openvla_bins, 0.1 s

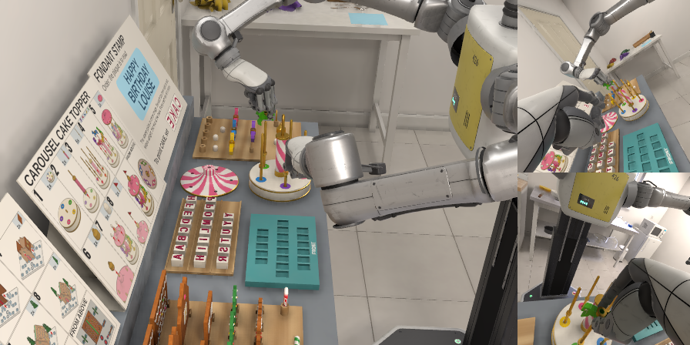R 16 -147 1570, 21 80 56, 76 23 -61, 4, tips 16 35 134, 17 63 136, 7 48 72, -11 45 64. L 85 23 1193, -11 63 77, 21 77 -60, 0, tips 27 -85 102, 31 -119 131, 5 -44 70, -10 -41 63. Base. Camera 1768, 3 -86 -51

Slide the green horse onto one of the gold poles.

128 132 130 128 128 128 0 128 128 128 128 128 128 128 128 128 128 128 128 128 128 128 128 128 128 0 128 128 128 128 128 128 128 128 128 128 128 128 128 128 128
